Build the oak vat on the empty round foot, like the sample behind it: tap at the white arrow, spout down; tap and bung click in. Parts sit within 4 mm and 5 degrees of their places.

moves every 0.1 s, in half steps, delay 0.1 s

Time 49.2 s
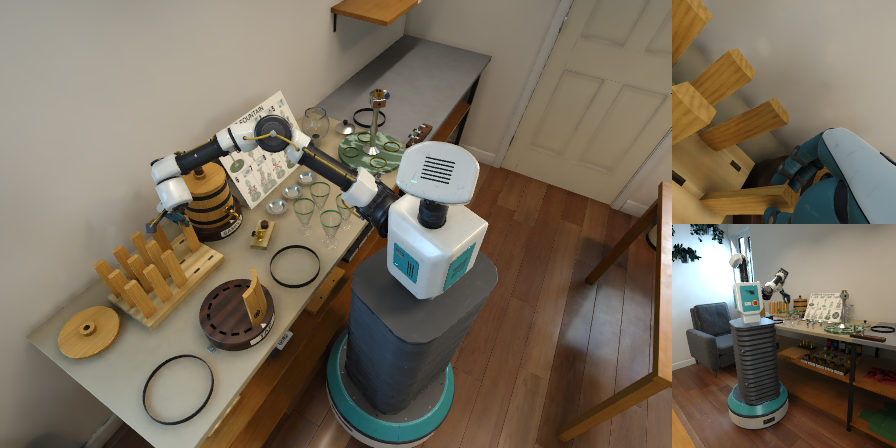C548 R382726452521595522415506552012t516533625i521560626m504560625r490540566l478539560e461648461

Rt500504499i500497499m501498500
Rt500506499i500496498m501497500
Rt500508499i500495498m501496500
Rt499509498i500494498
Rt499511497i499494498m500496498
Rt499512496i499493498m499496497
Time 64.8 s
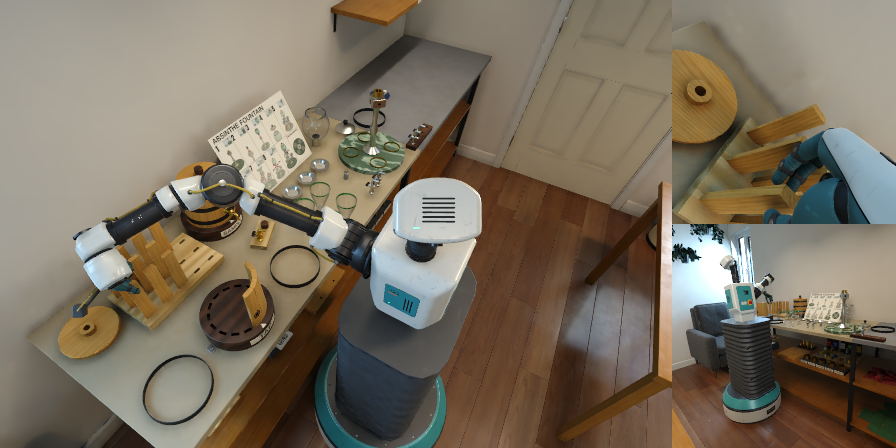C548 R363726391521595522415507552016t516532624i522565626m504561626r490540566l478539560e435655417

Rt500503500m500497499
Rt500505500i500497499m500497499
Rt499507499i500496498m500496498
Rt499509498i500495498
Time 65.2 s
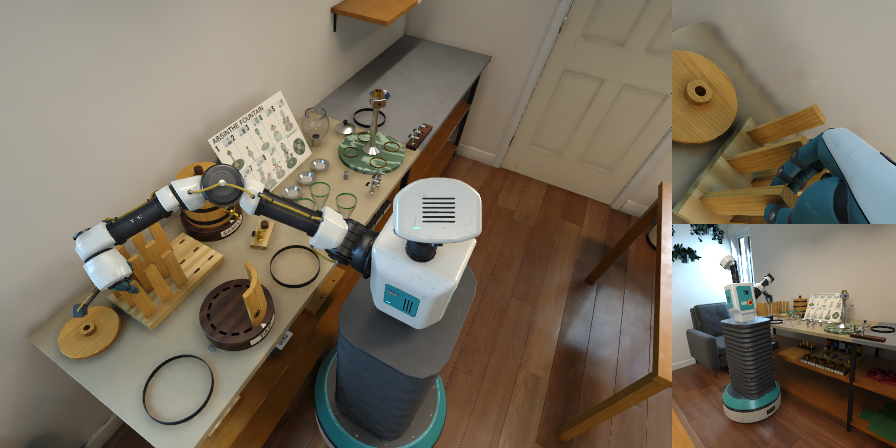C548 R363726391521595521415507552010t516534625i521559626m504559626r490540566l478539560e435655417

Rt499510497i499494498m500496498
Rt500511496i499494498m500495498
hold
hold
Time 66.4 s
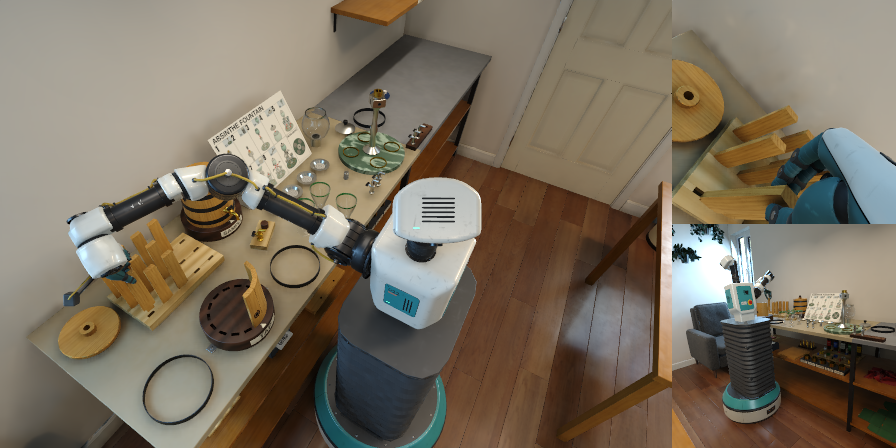C548 R372710388522596520418507557009t515534625i521559625m503558625r490540566l478539560e439648420

R612488470502518499500
R614498468500518500500
R614498468500518500500
R614498468499518498500
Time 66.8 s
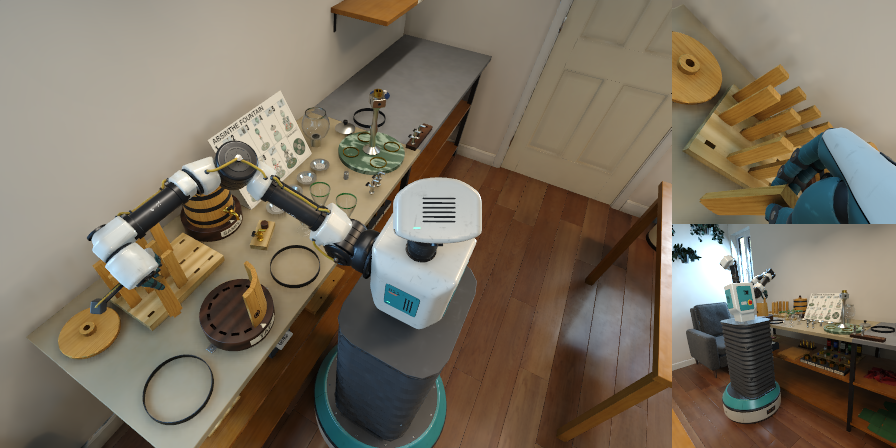C548 R391709383523596518424506565009t515534625i521559625m503558625r490540566l478539560e442645423

R614496468499518498500
R615498467499520498500
R616498469499520498500
R615498467499518498500
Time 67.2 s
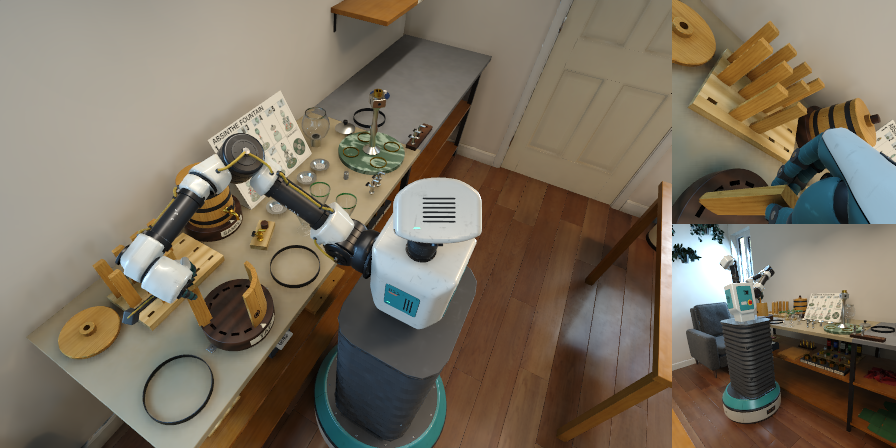C548 R414709376525596515433506574009t515534625i521559625m503558625r490540566l478539560e446639422

R614498468499518498500
R608498470499518498500
R599498474499516498500
R567498494499510498500
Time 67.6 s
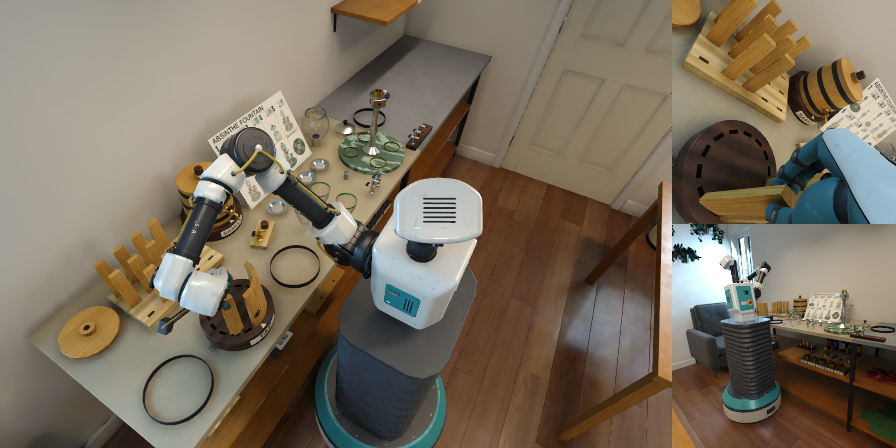C548 R436709370527596512443506582009t515534625i521559625m503558625r490540566l478539560e453629414

R533498513
R509498516
R503498510499502498500
hold
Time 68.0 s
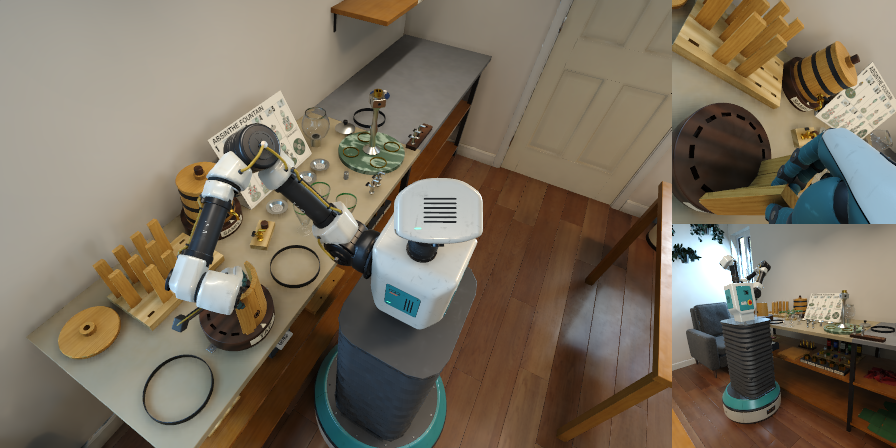C548 R442709372528595511445506584009t515534625i521559625m503558625r490540566l478539560e455627415

hold
hold
hold
R498504501502494501500
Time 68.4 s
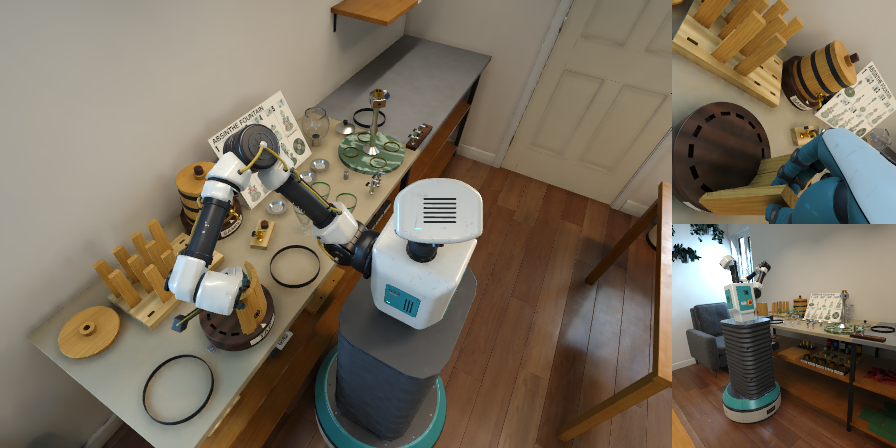C548 R442709372528595511446506584009t515534625i521559625m503558625r490540566l478539560e455627415

R494512502507488502500
R494516508507490502500
R494514514505496503500
R496512516
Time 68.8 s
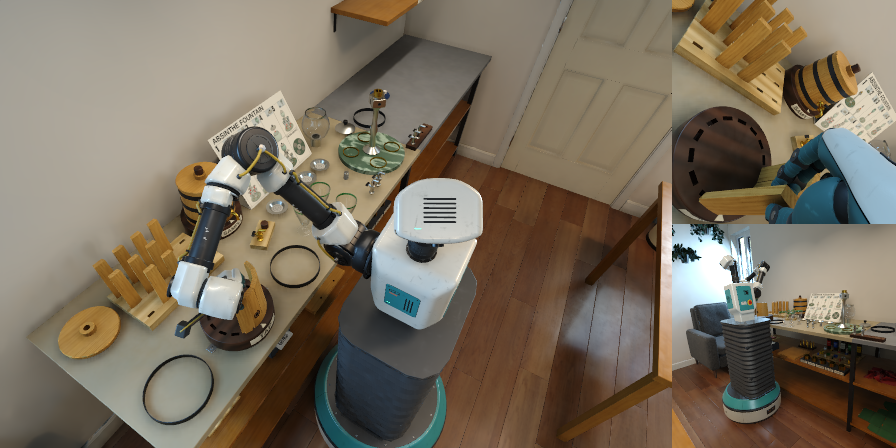C548 R440713373526595516441502581009t515534625i521559625m503558625r490540566l478539560e454628413

R500510513
R502508506
R504508501
R504510499
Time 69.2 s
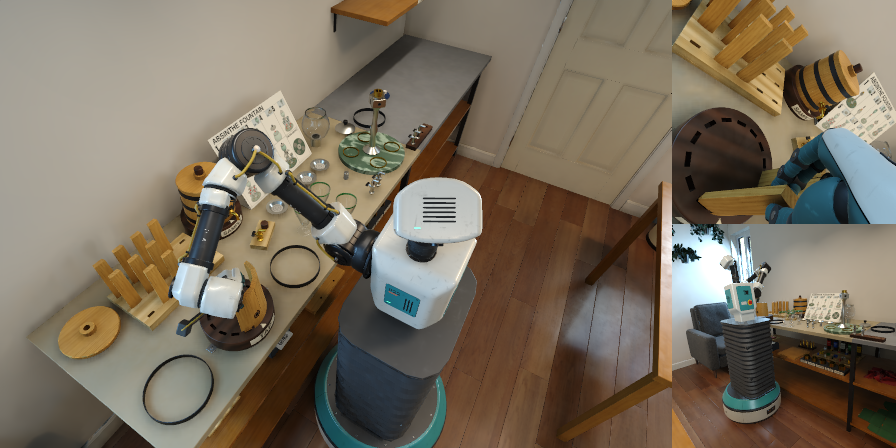C548 R440715375526595517441502581009t515534625i521559625m503558625r490540566l478539560e452630414

R502510499
hold
hold
hold
R506486498498500501500
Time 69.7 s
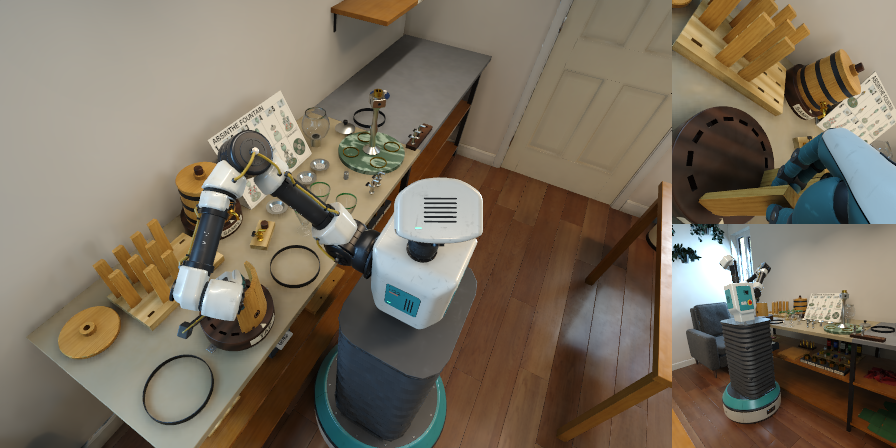C548 R439716375526595517441502581009t515534624i520559625m503558625r490540566l478539560e452631414

R507470496496500499500
R513462488493500498500
R516466483493500496500
R514478485493500498500
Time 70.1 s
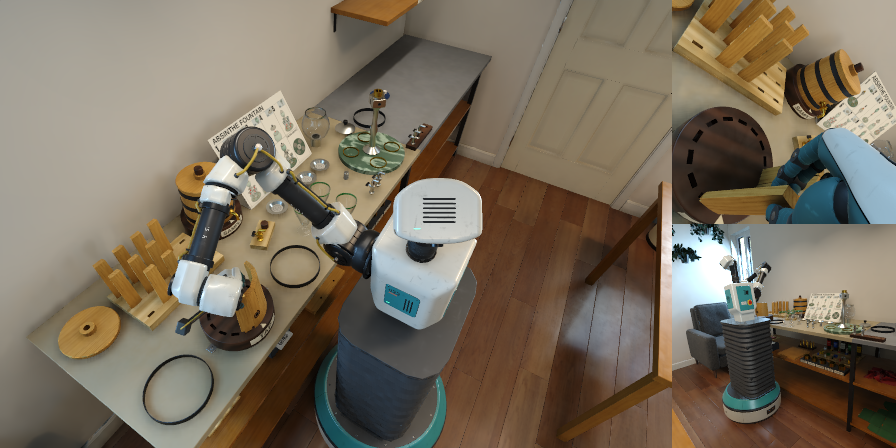C548 R441712373527595513441505581009t515534624i520559625m503558625r490540566l478539560e455628415

hold
hold
hold
R502496501
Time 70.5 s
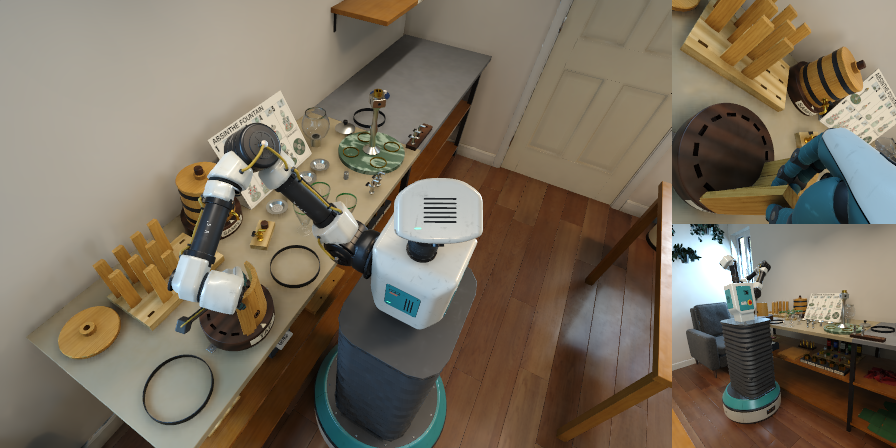C548 R442710372528595511441507581009t515534624i520559625m503558625r490540566l478539560e456627415

R502496501
R497502503504500501500
R492510507509500502500
R491514513509500502500
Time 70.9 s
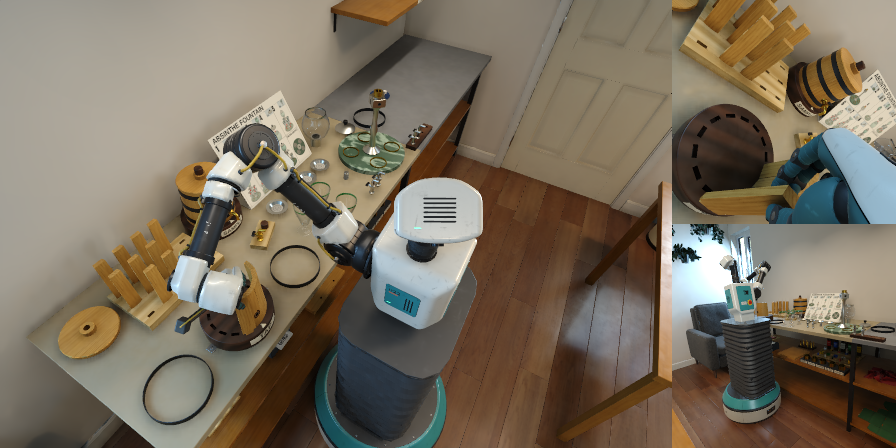C548 R441711372527595513441506581009t515534624i520559625m503558625r490540566l478539560e455627415

R494514516507500502500
R498512515
R499510511
R502510506
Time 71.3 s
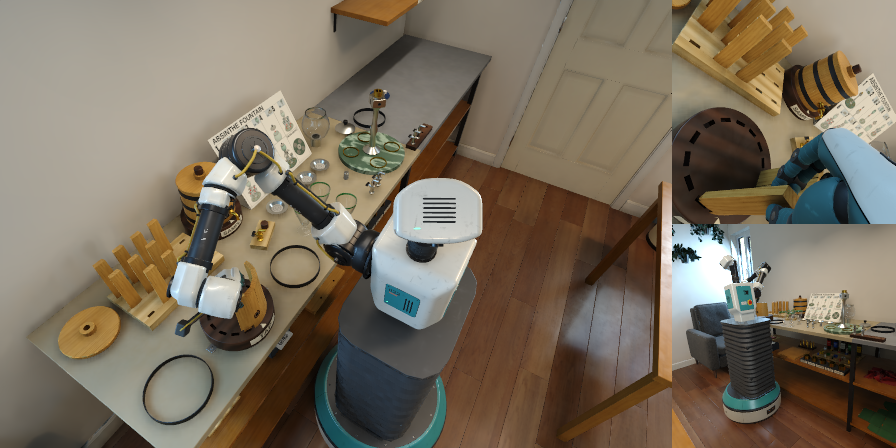C548 R439714375527595517441502581009t515534624i520559625m503558625r490540566l478539560e452630415

R502510501
R504510499
R502508499
hold
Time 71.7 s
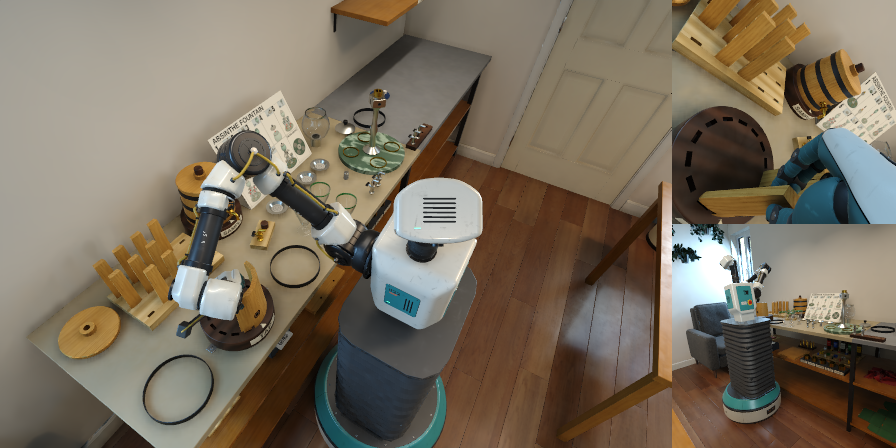C548 R439717375526595517441502581009t515534624i520559625m503558625r490540566l478539560e451631414

hold
R502502501
hold
R504498499
R506484498
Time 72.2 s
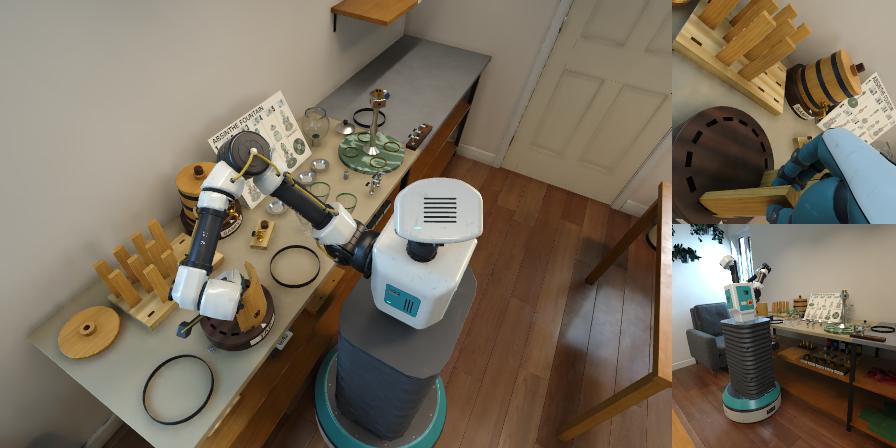C548 R439717375527595517441502581009t514534624i520559625m503558625r490540566l478539560e451632414

R507470496498500501500
R513460488493500498500
R519464480491500497500
R514476483493500496500
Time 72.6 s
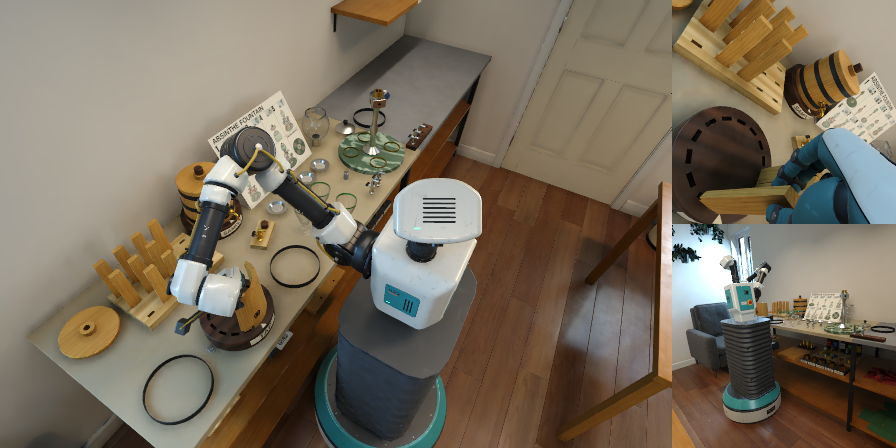C548 R440712373527595514441505581009t515534624i520559625m503558625r490540566l478539560e453629415

R507490494
hold
hold
hold
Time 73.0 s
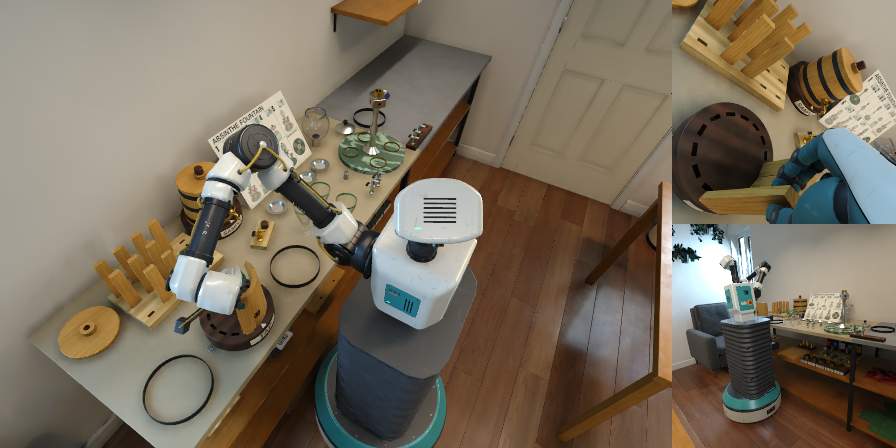C548 R441710372529595512441508581009t515534624i520559625m503558625r490540566l478539560e455628416

hold
R500504500505502503500
R494512502509502502500
R494516508509502502500
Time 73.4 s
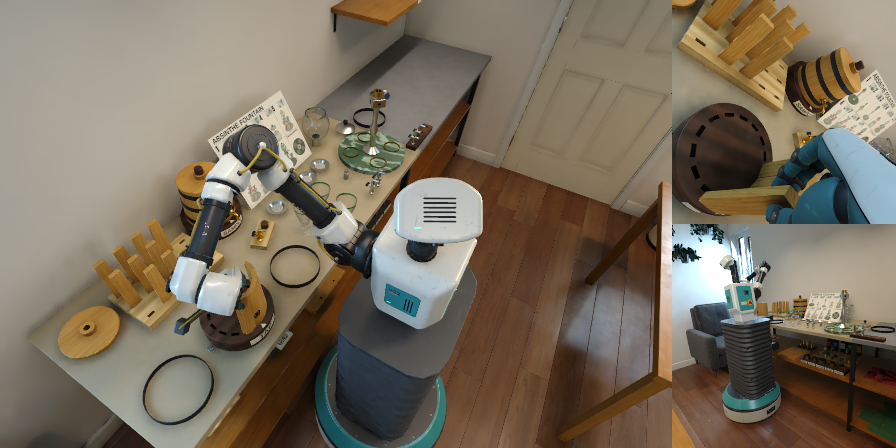C548 R441712372528595515442505581009t515534624i520559625m503558625r490540566l478539560e455628413

R494514514505502503500
R498512515
R500510513
R502508506
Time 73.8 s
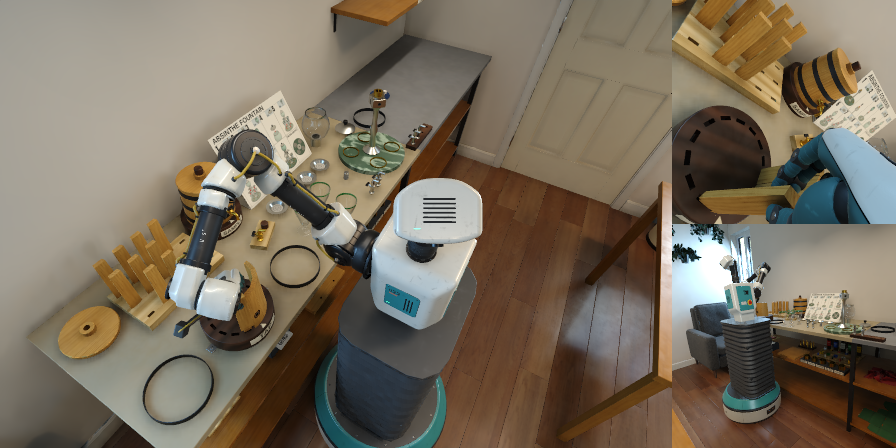C548 R439715375528595517443502582009t515534624i520559625m503558625r490540566l478539560e452630414

R502510501
R504510499
R504508499
R502504499
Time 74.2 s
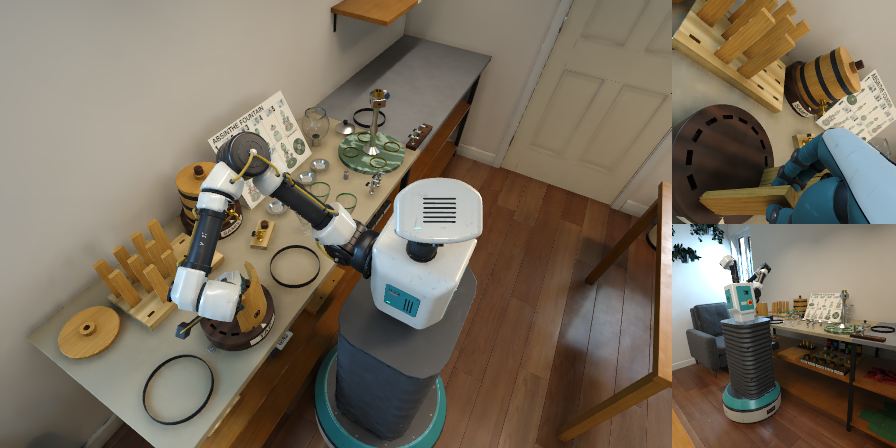C548 R439717375527595517443502582009t515534624i520559625m503558625r490540566l478539560e451631414

hold
hold
hold
R503502503498500501500
R502510506496500499500
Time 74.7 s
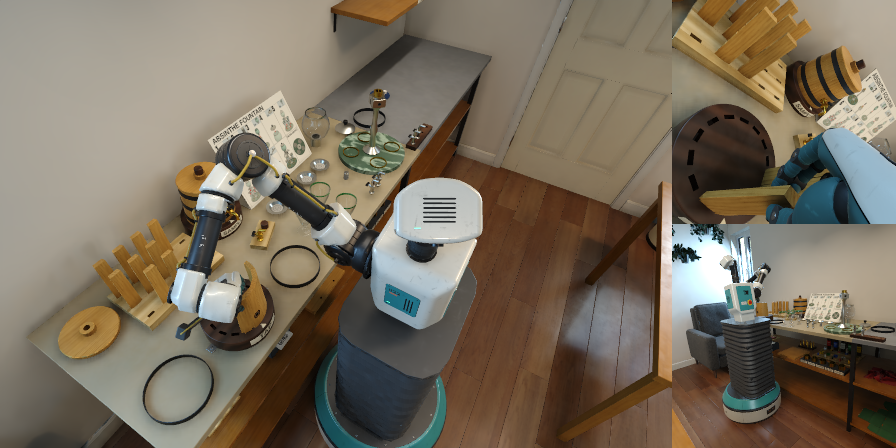C548 R439718375527595516443502582009t515534624i520559625m503558625r490540566l478539560e450632414

R500512508493498498500
R500512508495498497500
R502506506498500499500
hold
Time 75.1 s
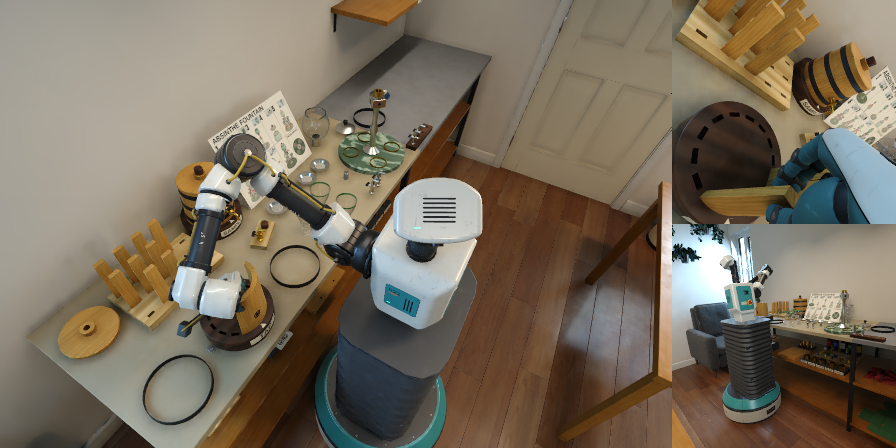C548 R439721376529595513442506581009t515534624i520559625m503558625r490540566l478539560e447636418

hold
hold
Rt499501500i500499500m501500500
R502494499t500501500i500499500m501500500
